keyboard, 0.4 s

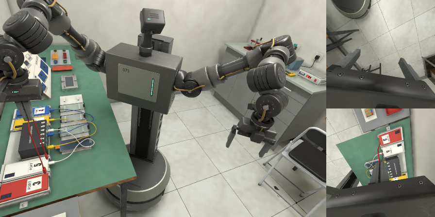R -372 437 464, 0 100 -1, -94 0 -34, 2. L 371 492 466, 0 100 0, 96 0 -27, 110. Base. Camera 765, 8 60 80, 99 -14 0

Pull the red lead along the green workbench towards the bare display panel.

R> d3 s1 x2
